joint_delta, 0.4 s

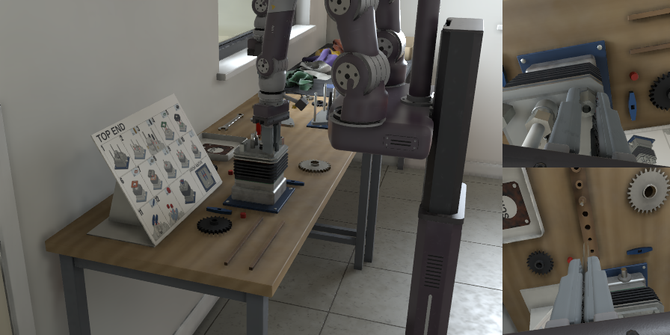R joints 1 7 30 98 0 45 -92, 420 -196 284, 0 1 -100, -100 0 0, 6. L joints -21 13 31 125 -1 11 1, 300 98 172, 0 0 -100, 35 94 0, 16. Torso joints 837. Base. Camera -159 1514 694, 32 -88 -36, -94 -34 0

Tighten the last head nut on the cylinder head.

R499499500501500500501494 L502501499499506505001484 B500500500
